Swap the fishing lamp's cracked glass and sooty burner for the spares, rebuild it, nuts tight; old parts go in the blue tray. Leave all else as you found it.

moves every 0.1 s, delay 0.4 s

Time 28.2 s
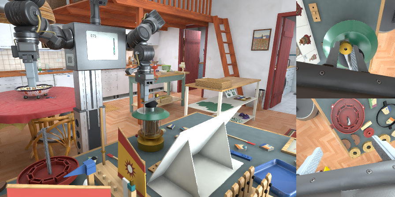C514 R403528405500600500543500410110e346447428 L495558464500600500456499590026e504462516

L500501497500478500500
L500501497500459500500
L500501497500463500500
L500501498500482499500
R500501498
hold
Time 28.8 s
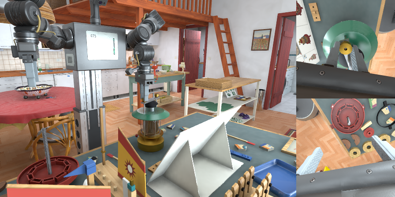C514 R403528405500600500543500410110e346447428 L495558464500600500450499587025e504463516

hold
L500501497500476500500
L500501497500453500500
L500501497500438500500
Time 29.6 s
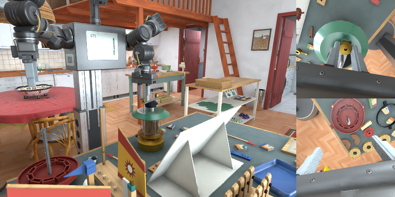C514 R403528404500600500543500410110e346447428 L495558463500600500410500543025e506467516

L500501498501437500500e518500510
L500501498500437500500e518499510
L500501498500436500500e517496510
L500501497501436500500e516496510
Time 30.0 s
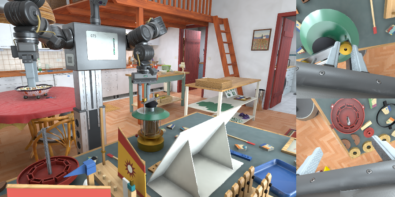C514 R403528404500600500543500410110e346447428 L495558463500600500408500462025e508469516

L500501497501437500500e517498510
L500501497500437500500e518499510
L500501497500436500500e519498511
L500501497500437500500e518496511
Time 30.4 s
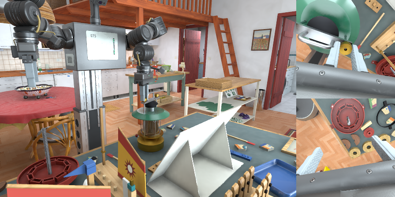C514 R403528404500600500543500410110e346447428 L495558464500600500477500403025e508470516

L500501497500437500500e519499511
L500501497500437500500e519498511
L500501497500437500500e519498511
L500501497500437500500e519499511
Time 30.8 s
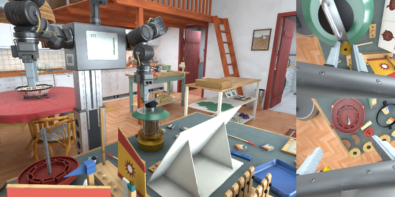C514 R403528404500600500543500410110e346447428 L495558464500600500548500412025e508470516

L500501497500441500500e518496511
L500501497500459500500
hold
hold
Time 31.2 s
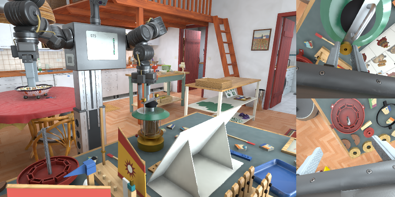C514 R403528404500600500543500410110e346447428 L495558464500600500597500477025e508470516

hold
L500501497500500500510
hold
hold
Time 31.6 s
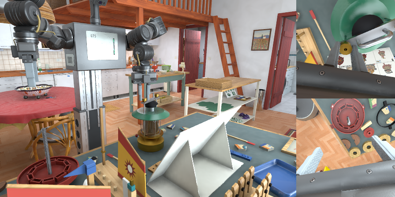C514 R403528404500600500543500410110e346447428 L495558464500600500595500532025e507470516

hold
L500500498500504500500
L500493498500525500500
L500486498500548500500e513473513
L500481498500563500500
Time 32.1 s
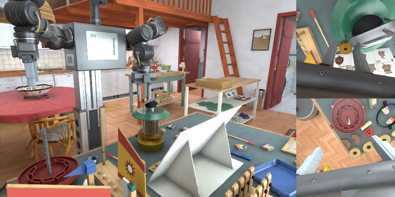C514 R403528404500600500543500410110e346447428 L495558463500600500595500532035e508470516

L499481498501566500495
L499488498501565500500
L500495498500565500500
L501501498500564500500
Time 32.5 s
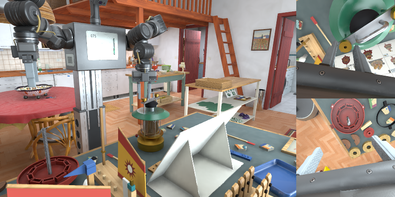C514 R403528404500600500543500410110e346447428 L495555463500600499600500504035e507466516

L501501497500564500500e514490511
L501502498500563500500e515494510
L501502498500563500500e517496510
L502502498500563500500e516495510
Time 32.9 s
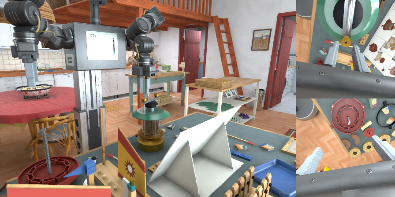C514 R403528404500600500543500410110e346447428 L495550464500600500568500426030e504457517

L502502497500563500500e516497509
L502502497500563500500e515496509
L501502497500563500500e515496509
L501502498500563500500e515496509
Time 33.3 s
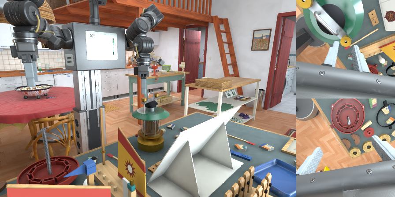C514 R403528404500600500543500410110e346447428 L495550464500600500490500400030e503455518

L501502498500563500500e515497509
L501502498500563500500e514495509
L500501497500564500500e513495509
L500501497500563500500e514495509
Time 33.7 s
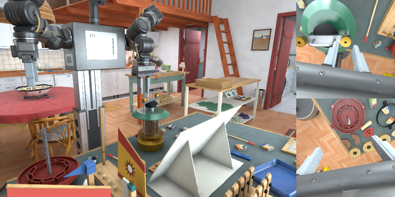C514 R403528404500600500543500410110e347446428 L495550464500600500414500450030e504455518

L500502497500563500500e515497509
L500502497500563500500e514495509
L500502497500563500500e514495509
L500501498500563500500e515495509
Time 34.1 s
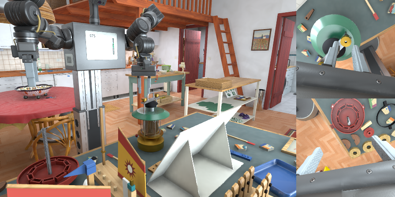C514 R403528405500600500543500410110e347446428 L495550464500600500402500521030e504455518

L500501498500564500500
L500502497500564500500
L499502497500560500500
L499505498500540500500
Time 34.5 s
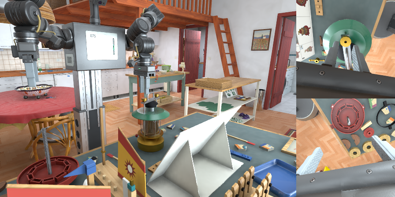C514 R403528405500600500543500410110e346446428 L495550464500600500458500591030e503454518

L499510498
L500515498
L501518498
L501518498
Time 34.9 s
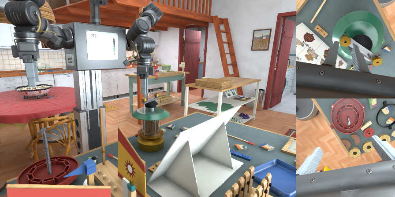C514 R403528404500600500543500410110e346447428 L496550464500600500530500596030e501452518

L502516497500500500470
hold
L502505498
L502502498
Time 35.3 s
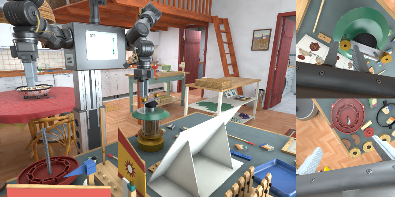C514 R402528404500600500543500410110e346447428 L495554464499600500544500590030e501454517

hold
hold
hold
hold
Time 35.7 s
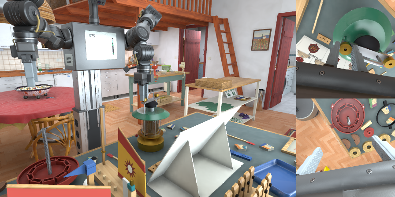C514 R403528404500600500543500410110e347446428 L495558464499600500544501590025e501456516

L504503497
hold
L505503497
hold
